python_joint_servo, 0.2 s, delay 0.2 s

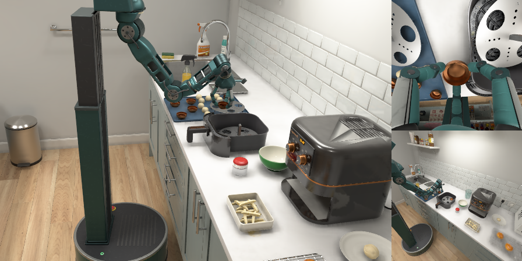R joints 11 31 104 44 -112 135, 525 -3 135, 0 5 -100, -49 -87 -5, 50, tips 0 -34 151, 28 16 152, -29 17 152. Torso joints 754. Base. Camera 255 -1823 878, 7 90 -44, 100 -5 5
arm.servo_j([0.184, 0.541, 1.806, 0.774, -1.954, 2.351])
arm.gripper.move(0.050)
arm.move_thumb(0.000, -0.034, 0.151)
arm.move_index(0.028, 0.016, 0.152)
arm.move_middle(-0.029, 0.017, 0.152)
torso.move(0.754)
base.move(0.000, 0.000, 0.000)

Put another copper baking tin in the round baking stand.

arm.servo_j([0.300, 0.786, 1.265, 0.830, -1.905, 1.947])
arm.gripper.move(0.035)
arm.move_thumb(0.000, -0.019, 0.147)
arm.move_index(0.008, 0.004, 0.144)
arm.move_middle(-0.009, 0.006, 0.144)
base.move(0.000, 0.000, -0.001)
